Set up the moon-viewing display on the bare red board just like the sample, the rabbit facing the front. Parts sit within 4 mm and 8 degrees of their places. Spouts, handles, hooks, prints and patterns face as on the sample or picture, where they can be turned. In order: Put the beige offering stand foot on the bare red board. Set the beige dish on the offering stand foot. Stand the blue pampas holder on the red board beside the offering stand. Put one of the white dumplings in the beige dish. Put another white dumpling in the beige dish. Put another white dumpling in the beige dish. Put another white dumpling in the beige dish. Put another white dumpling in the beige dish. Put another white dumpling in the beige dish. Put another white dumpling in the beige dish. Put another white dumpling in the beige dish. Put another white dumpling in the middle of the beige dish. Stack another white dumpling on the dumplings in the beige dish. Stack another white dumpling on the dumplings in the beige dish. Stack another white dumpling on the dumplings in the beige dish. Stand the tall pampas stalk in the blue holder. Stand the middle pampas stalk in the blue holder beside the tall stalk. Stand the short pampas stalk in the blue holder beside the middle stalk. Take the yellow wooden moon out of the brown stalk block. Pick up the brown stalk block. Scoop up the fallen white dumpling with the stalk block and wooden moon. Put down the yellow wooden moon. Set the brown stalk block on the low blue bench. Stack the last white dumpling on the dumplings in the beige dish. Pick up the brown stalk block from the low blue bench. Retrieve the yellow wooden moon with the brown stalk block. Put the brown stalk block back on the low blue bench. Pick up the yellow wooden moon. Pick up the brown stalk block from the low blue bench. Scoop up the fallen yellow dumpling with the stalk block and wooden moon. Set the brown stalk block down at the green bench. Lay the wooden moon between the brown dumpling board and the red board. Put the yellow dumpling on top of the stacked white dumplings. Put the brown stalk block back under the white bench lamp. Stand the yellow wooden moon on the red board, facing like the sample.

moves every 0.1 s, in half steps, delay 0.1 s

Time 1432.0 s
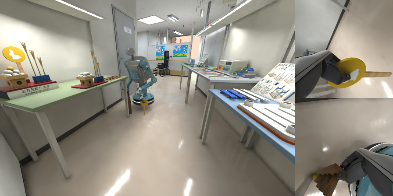C522 R403688733520564426497576565007t515532625i522553625m504555625e416600809 L485677646545589496515497599004t515465624i521447626m505446625e526596695

R498464510e499490524 L510512510511476504500
R498468508e498492520 L511512508511476504500
R499474506e497492516 L510512510513476505500
R497486504496498499500 L508510510513476505500
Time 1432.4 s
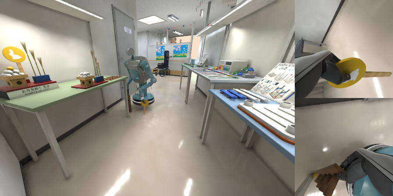C522 R402681735520564426497576565007t515532625i522553625m504555625e417598814 L487680649541590512497488599004t515465624i521447626m505446625e524597696

R496496501496494499500 L511510508511476504500
R490502498496490499500 L510512510511476504500
R487504495496486497500 L510512510511476504500
R483506494495480497500 L510512510511476504500
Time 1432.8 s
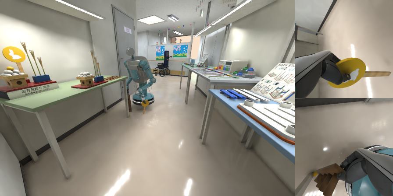C522 R401680735523563426495577564007t515532625i522553625m504555625e414598815 L489682652535590527480479596004t515465624i521447626m505446625e522598697

R480508496495478497500 L512512511513476505500
R480508496495478497500 L512512511513476505500
R480508496495478497500 L512512511511476504500
R481508494493478496500 L510512510511476504500
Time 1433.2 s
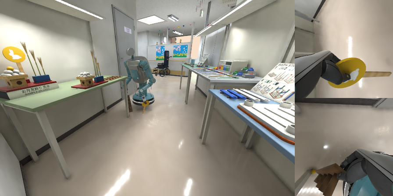C522 R398681734535561429487578561007t515532625i522553625m504555625e406599814 L491685654526588541465469588004t515465624i521447626m505446625e520599698

R479508494493478495500 L510512510511476504500
R479508494495478495500 L512512511511476504500e497502493
R481506494495478497500 L512512511511476504500
R483506494495478497500 L513512509511476506500
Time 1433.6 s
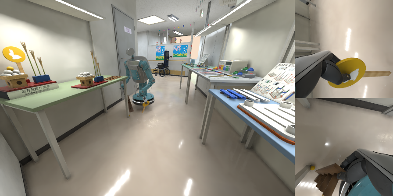C522 R394683733548558434480581556007t515532625i522553625m504555625e398601812 L493688657514585551451461578004t515465624i521447626m505446625e518600698

R481508494495478497500 L512512511513476507500
R479508494495478495500 L512512511513478505500
R479508494495478495500 L512514513511478504500
R481506494495478497500 L512514513511476504500
